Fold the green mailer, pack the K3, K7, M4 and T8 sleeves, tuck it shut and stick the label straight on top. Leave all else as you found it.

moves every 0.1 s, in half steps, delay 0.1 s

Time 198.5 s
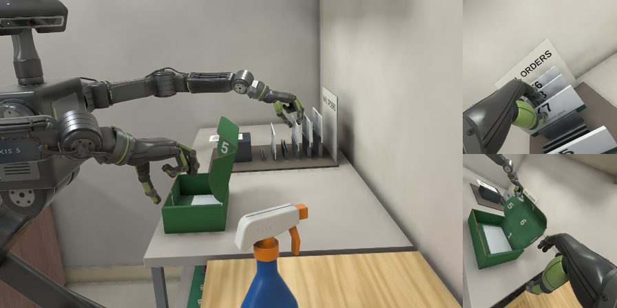C517 R466573447530592524572461557076t515501624i524592625m507592626r490540566l479539560e366533391 L548584603534594499406534503009t515465625i524441626m506441625r490460566l479461560e437545629

Lt500495500i500506500m500505500
Lt500495500i500506500m500505500
Lt500497499i499502499m500501499
Lt501492497i498504498m500503498r500500499l500500499
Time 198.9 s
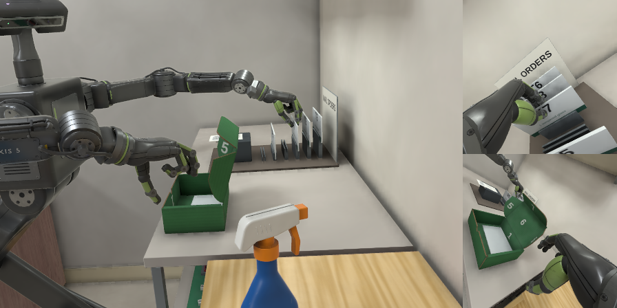C517 R466573447530592524572461557076t515501624i524592625m507592626r490540566l479539560e366533391 L548583603534594499406534503001t515462626i525446626m506445626r490460566l479461560e437545629

Lt502486494i498506497m500505497r500500497l500500497
Lt502484494i498508497m500507497l501500497
Lr500500497
Lr500500497l501499497
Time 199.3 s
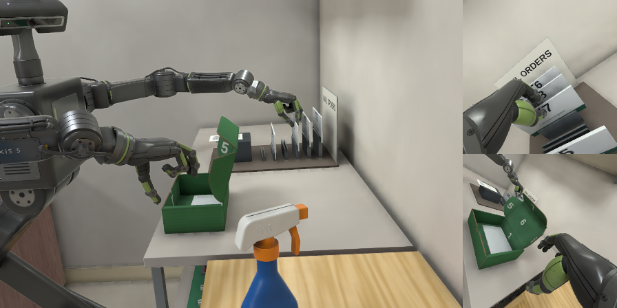C517 R466573447530592524572461557076t515501624i524592625m507592626r490540566l479539560e366533391 L548584603534594499406534503000t515460624i524445626m506445625r490460563l479461557e437545629

hold
Lr500500497l500500498
L500492500r500500497l500500498
L497468501
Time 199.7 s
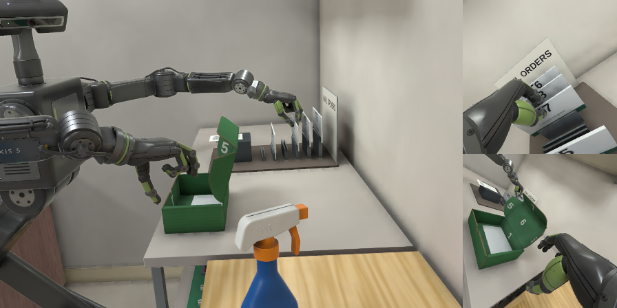C517 R466573447530592525572461557076t515501624i524592625m507592626r490540566l479539560e366533391 L548584603534594499406534503000t515460624i523445626m507445625r490460560l479460554e437545629

L497442501
L494424499r500499498l500499498
L488420493e498462499
L471422483499502502500
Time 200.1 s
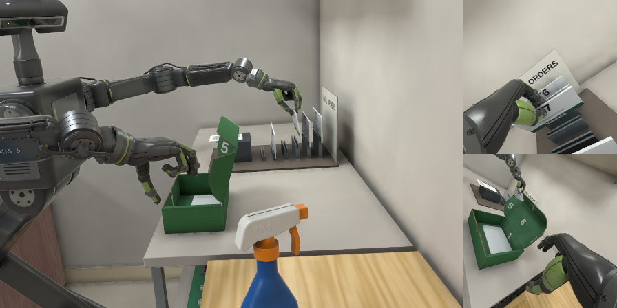C517 R466573447530592524572461557076t515501624i524592625m507592626r490540566l479539560e366533391 L548571602534594499406534503000t515460624i523446625m507446625r491459557l479459552e437542629

L449434473500502504500r499499499l500499499
L425464461501500505500
L412490456500500507500
L406506455499500509500r500498500
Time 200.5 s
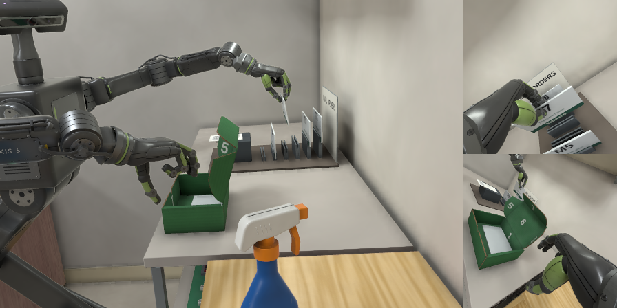C517 R466573447530592525572461557076t515501624i524592625m507592626r490540566l479539560e366533391 L536561595532595499405532504000t515460624i523446625m507446625r490458556l478458551e432535633

L404510454499500509500e468490528
L404510454500500507500
L404510454501500510500
L404510454501502510500
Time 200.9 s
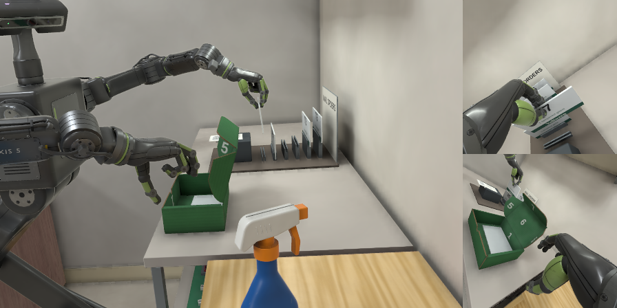C517 R466573447530592525572461557076t515501624i524592625m507592626r490540566l479539560e367533391 L516563585527596499404527503000t515460624i523446625m507446625r490457556l478458551e425534639

L405510452499502509500
L404508454499500509500
L405508452499500509500e496484500
L406510450501502510500
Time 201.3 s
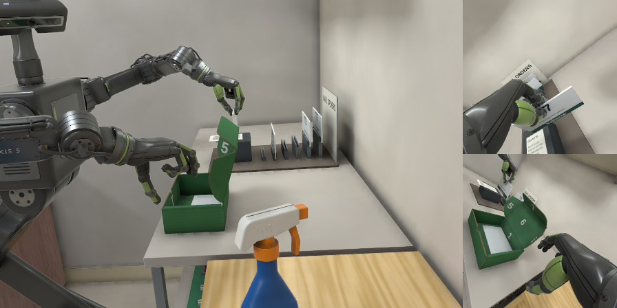C517 R466573447530592525572461557076t515501624i524592625m507592626r490540566l479539560e367533390 L496565574521598499402521504000t515460624i523446625m507446625r490457556l478458551e422534641

L409510445501502510500
L420510435500500504500
L434510422
L454510408500500496500
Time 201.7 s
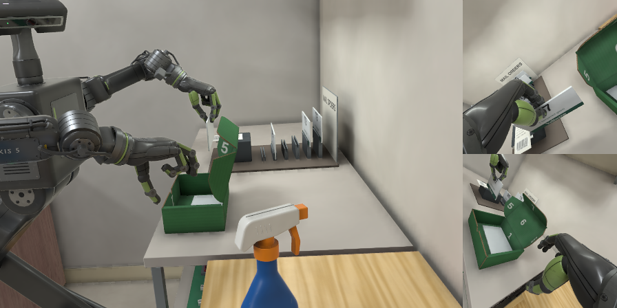C517 R466573447530592524572461557076t515501624i524592625m507592626r490540566l479539560e367533390 L478567561518598499402518504000t515460624i523446625m507446625r490457556l478458551e425530638

L470508400499500490500e570474411
L484508396499500490500e569476397
L490508397498502487500e561484390
L493508397498502487500t501486495i499506498m499507497e554490386
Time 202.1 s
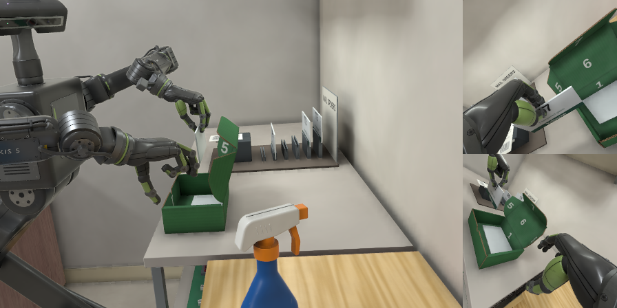C517 R466573447530592524572461557076t515501624i524592625m507592626r490540566l479539560e367533391 L473568539524597499403524504000t515460624i523446625m507446625r490457556l478458551e440525620

L492508398498500487500e544492380
L492506398499500486500e533492378
L490506397499500486500
L494510399497500485500
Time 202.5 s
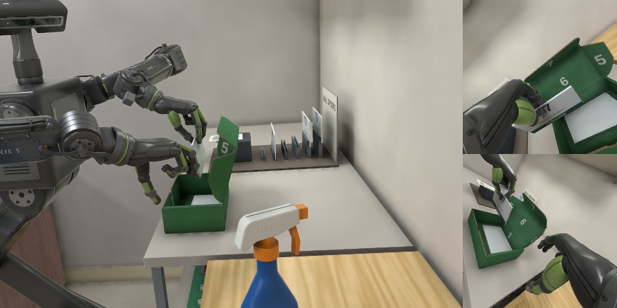C517 R466573447530592524572461557076t515501624i524592625m507592626r490540566l479539560e367533391 L472570516534594499406534504000t515460624i524446626m506446625r490457556l478458551e450523595

L499518407497500485500
L511538437498500483500e505520424
L523556472498500483500e504528456
L532564493497502485500e506536478
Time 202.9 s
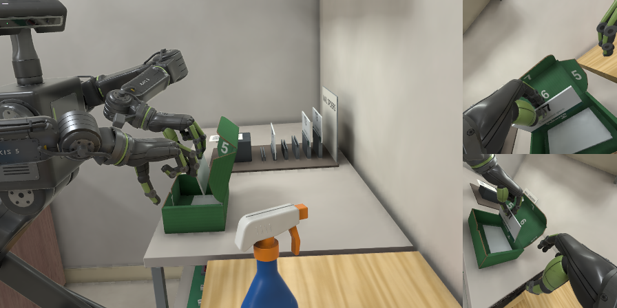C517 R466573446530592525572461557076t515501624i524592625m507592626r490540566l479539560e367533391 L474577499545589499411545504000t515460624i524446626m506446625r490457556l478458551e452526573

L530562501498502487500e505536484
L522554501498500492500
L516542500499500495500
L509522501
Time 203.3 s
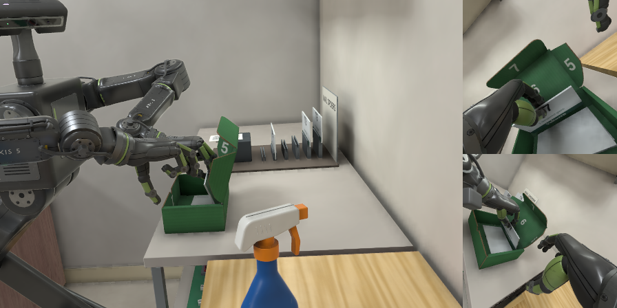C517 R466573447530592525572461557076t515501624i524592625m507592626r490540566l479539560e367533391 L480589498552585498415552504000t515460624i524446626m506446625r490457556l478458551e454533570

hold
L498498503
hold
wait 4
L500496504
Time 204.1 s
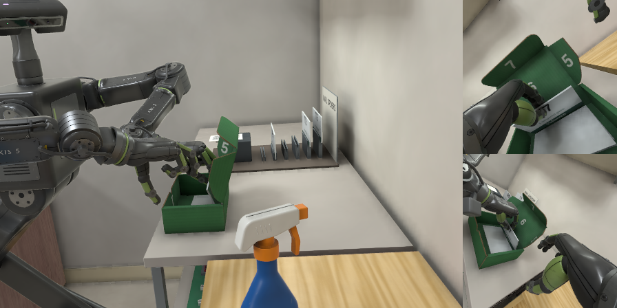C517 R466573447530592525572461557076t515501624i524592625m507592626r490540566l479539560e367533391 L481592498553585497415553504000t515460624i524446626m506446625r490457556l478458551e454536569

hold
hold
hold
Lt500493498i500503499m500503499
Lt500501500i500501500m500501500
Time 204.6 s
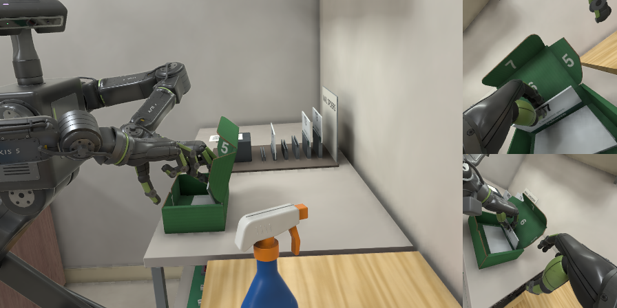C517 R466573447530592525572461557076t515501624i524592625m507592626r490540566l479539560e367533391 L481591498553585497415553504000t515460624i524446626m506446625r490457556l478458551e454536570

Lt500502500i500498500m500498500
Lt500503500i500496500m500496500
Lt500509499i501489499m500489499r500501502l500501501
Lt500510500i500489500m500490500r500502505l501502505
